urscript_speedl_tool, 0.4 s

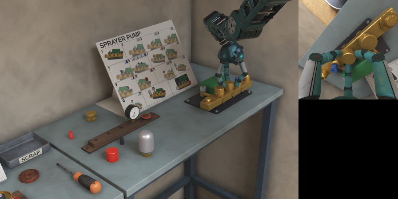R 291 623 1424, 0 100 0, -89 0 46, 41, tips 0 -29 152, 24 14 151, -25 14 151. Base. Camera 707, -1 44 90, 100 3 0

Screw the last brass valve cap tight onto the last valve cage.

speedl(in_tool([0.002, 0.000, -0.004, 0.00, 0.00, -0.06]), a=5)
rq_move(175)
set_thumb([0.000, -0.003, 0.003])
set_index([0.005, 0.003, 0.003])
set_middle([-0.004, 0.002, 0.003])
set_base([0.000, 0.000, 0.000])
